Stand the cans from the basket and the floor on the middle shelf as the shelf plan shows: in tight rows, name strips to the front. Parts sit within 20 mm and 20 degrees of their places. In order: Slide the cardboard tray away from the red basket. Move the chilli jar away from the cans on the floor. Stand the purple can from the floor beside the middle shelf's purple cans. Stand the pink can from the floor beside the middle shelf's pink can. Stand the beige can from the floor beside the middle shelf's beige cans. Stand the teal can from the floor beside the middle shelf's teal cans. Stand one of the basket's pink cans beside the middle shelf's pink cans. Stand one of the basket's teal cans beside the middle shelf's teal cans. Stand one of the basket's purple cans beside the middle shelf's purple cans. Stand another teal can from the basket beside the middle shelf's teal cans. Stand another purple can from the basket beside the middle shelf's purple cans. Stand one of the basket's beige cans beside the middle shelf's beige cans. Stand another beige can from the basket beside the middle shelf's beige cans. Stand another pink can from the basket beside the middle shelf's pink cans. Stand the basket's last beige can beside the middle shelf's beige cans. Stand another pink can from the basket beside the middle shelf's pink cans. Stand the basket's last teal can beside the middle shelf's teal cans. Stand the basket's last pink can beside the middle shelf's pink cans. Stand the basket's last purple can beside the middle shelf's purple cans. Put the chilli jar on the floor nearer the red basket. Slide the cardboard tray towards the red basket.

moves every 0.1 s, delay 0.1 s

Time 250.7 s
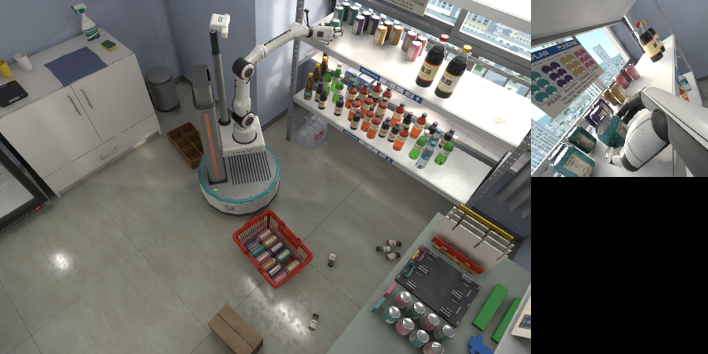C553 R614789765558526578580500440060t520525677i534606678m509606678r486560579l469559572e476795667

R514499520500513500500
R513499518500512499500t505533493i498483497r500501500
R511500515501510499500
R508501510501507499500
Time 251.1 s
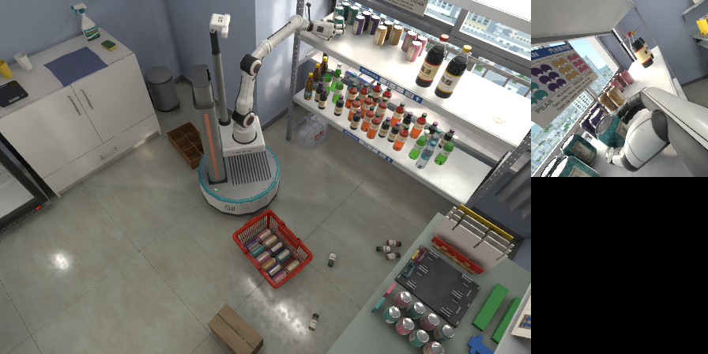C553 R621789773571527565568499426060t521525677i534606678m509606678r486561579l469559572e486798680

R505504506501504499500
R503505503501502499500
R502505502
R501505501500500500500
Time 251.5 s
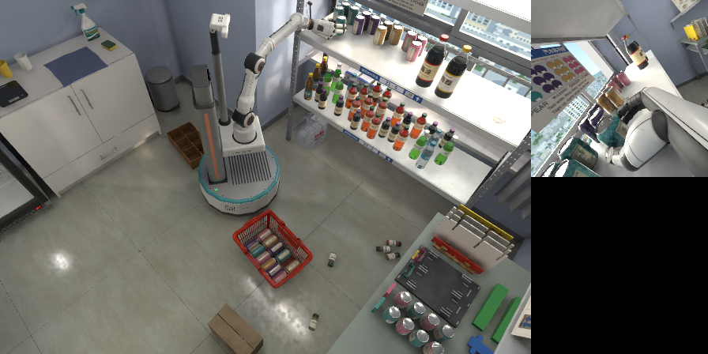C553 R624791775575526561563500422060t521525677i534606678m509606678r486561579l469559572e489800684

hold
R499501499
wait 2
Rt501517497i499491498m500492498
R499499499t499500500i500499500m500499500
R499500499t500499500i500501500m500501500
Rt500499500i500502500m500502500
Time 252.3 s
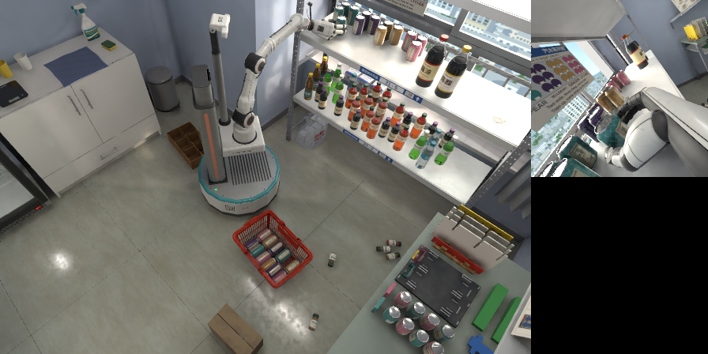C553 R624792776575526561563500422063t522523677i534607678m509607678r486561579l469559572e489800684

Rt500499500i500502500m500502500
R500498499t500498500i500502500m500502500
R500497499t499494500i500507500m500507500r500500504l501498505
R498497497t499496500i500506500m500505500r500499506
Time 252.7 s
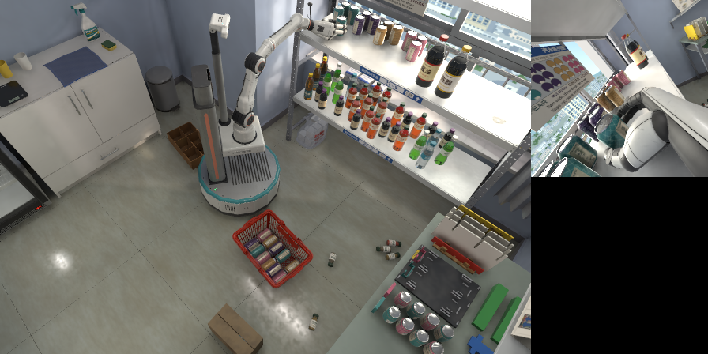C553 R624792776575526561563500423069t522521677i534611678m509611678r486561580l469559573e489800684

R492498493i500504500r500495507l501497508
R487499488r500497507l500499505
R486499485500498501500r499501505l500500504
R488499485499495502500t500504500i500497500m500497500r500500506l501499505
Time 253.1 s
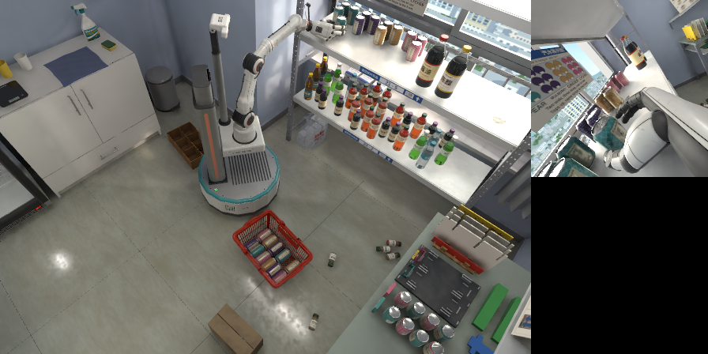C553 R620792772574526562564500423075t521518677i534615678m509614678r486558589l469557581e485798679

R494500487498492502500t500510500i500491500m500491500
R499501490497488503500t500512500i500488500m500487500
R503502491497487503500t500511500i499488500m500488500
R503500492497489503500t500503500i499493500m500494500
